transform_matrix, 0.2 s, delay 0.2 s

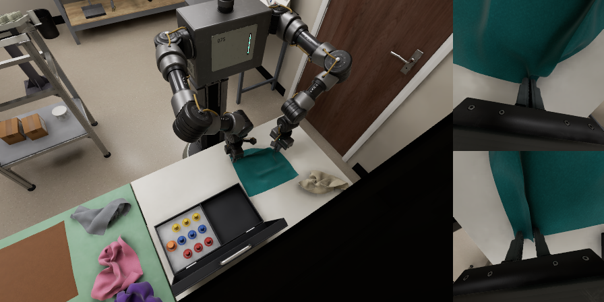R 413 -137 854, 0 0 -100, 99 -14 0, 22. L 472 90 854, 0 0 -100, -99 -12 0, 3. Base. Camera 896 -499 1835, -46 30 -84, 49 87 5
right matrix: 0.142 0.990 -0.004 0.413 0.990 -0.142 0.004 -0.137 0.003 -0.004 -1.000 0.854; gripper: 0.022
left matrix: 0.123 -0.992 0.003 0.472 -0.992 -0.123 -0.002 0.090 0.002 -0.003 -1.000 0.854; gripper: 0.003
base: 0.000 0.000 0.000

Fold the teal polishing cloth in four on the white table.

right matrix: 0.142 0.990 -0.003 0.413 0.990 -0.142 0.004 -0.137 0.003 -0.003 -1.000 0.852; gripper: 0.017
left matrix: 0.124 -0.992 0.001 0.472 -0.992 -0.124 0.001 0.091 0.000 -0.001 -1.000 0.851; gripper: 0.000
